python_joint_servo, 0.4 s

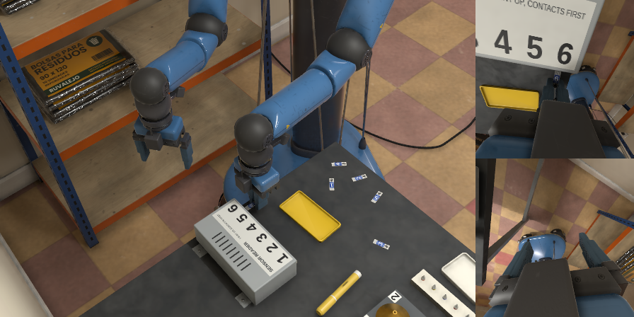R joints 2 17 98 0 -114 -2, 523 -233 75, 0 0 -100, 0 -100 0, 94. L joints -25 29 70 0 -99 -11, 558 -10 28, 0 0 -100, -59 -81 0, 9. Torso joints 695. Camera 1321 238 1137, -60 -23 -77, -28 96 -7
right.servo_j([0.038, 0.288, 1.707, 0.000, -1.995, -0.038])
right.gripper.move(0.094)
left.servo_j([-0.442, 0.509, 1.214, -0.002, -1.724, -0.185])
left.gripper.move(0.009)
torso.move(0.695)

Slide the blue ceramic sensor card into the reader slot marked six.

left.servo_j([-0.441, 0.520, 1.195, -0.002, -1.716, -0.186])
left.gripper.move(0.006)
